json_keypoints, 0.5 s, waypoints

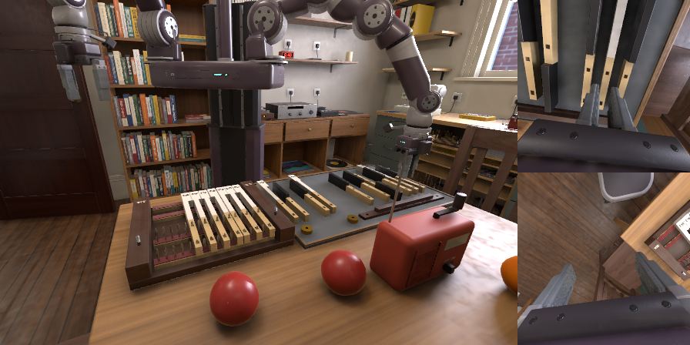R 347 -220 296, 0 0 -100, 0 100 0, 94. L 41 652 61, -1 -1 -100, -63 78 0, 18. Base. Camera 861 391 341, -90 -25 -36, -27 96 1
{"right": {"points": [346.9, -219.3, 416.4, 346.7, -276.5, 296.5, 346.7, -162.5, 296.4]}, "left": {"points": [41.9, 652.6, 181.4, 29.3, 666.5, 61.4, 53.1, 637.0, 61.5]}, "base": [0.0, 0.0, 0.000]}

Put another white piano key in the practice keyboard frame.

{"right": {"points": [346.7, -219.1, 416.6, 346.6, -276.2, 296.6, 346.6, -162.2, 296.5]}, "left": {"points": [44.8, 655.6, 153.3, 32.1, 669.9, 33.3, 55.8, 640.3, 33.3]}}
